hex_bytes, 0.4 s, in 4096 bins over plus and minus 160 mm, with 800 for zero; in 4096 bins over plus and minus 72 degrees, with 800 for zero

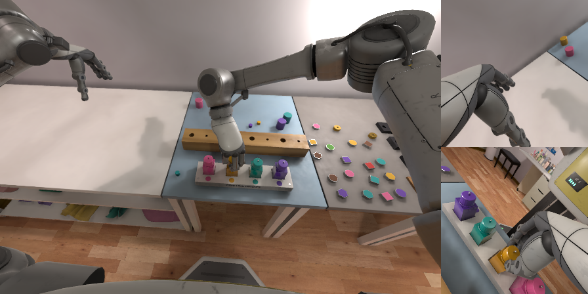R 38 448 316, 0 100 1, 32 0 -95, 21, tips 15 29 134, 26 68 135, 6 66 135, -11 47 60. L -395 304 508, 0 100 0, -7 0 -100, 104, tips 9 10 133, 25 -112 135, 6 -113 135, -11 -113 131. Base. Camera 538, 0 77 64, 100 0 0

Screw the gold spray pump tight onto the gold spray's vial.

8007FD800803807DA8F02800800800800800800800800800800800800800800800800800800000800800800800800800800800800800800800800800800
